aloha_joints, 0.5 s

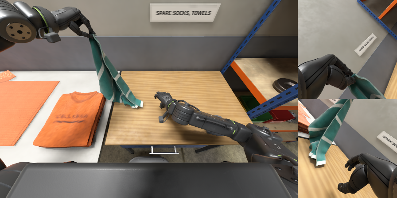R joints 33 44 -65 136 2 -68 58, 435 -57 930, 34 15 -93, 86 36 37, 44, tips 13 12 104, 20 69 106, 5 68 105, -9 34 55, -18 33 50. L joints 129 72 -114 115 81 -26 26, 559 225 1237, 52 -30 -80, -69 39 -61, 0, tips 17 -27 105, 20 -41 105, 6 -38 105, -9 -36 47, -19 -35 43. Torso joints 745. Base. Head 0 55. Camera 125 1 1404, 57 0 -82, 0 -100 0
[2.258, 1.264, -1.982, 2.006, 1.412, -0.460, 0.459, 0.00, 0.017, -0.027, 0.105, 0.020, -0.041, 0.105, 0.006, -0.038, 0.105, -0.009, -0.036, 0.047, -0.019, -0.035, 0.043, 0.580, 0.775, -1.126, 2.367, 0.032, -1.191, 1.021, 0.54, 0.013, 0.012, 0.104, 0.020, 0.069, 0.106, 0.005, 0.068, 0.105, -0.009, 0.034, 0.055, -0.018, 0.033, 0.050, 0.745, 0.000, 0.000, 0.000, 0.000, 0.960]

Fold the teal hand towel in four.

[2.259, 1.263, -1.981, 2.004, 1.414, -0.460, 0.458, 0.00, 0.015, -0.051, 0.095, 0.015, -0.028, 0.099, 0.003, -0.029, 0.099, -0.009, -0.036, 0.047, -0.018, -0.035, 0.043, 0.440, 0.516, -1.273, 2.133, -0.451, -1.079, 1.144, 0.54, 0.013, 0.011, 0.104, 0.020, 0.068, 0.106, 0.005, 0.068, 0.105, -0.009, 0.034, 0.056, -0.018, 0.033, 0.051, 0.744, 0.000, 0.000, 0.000, -0.003, 0.959]
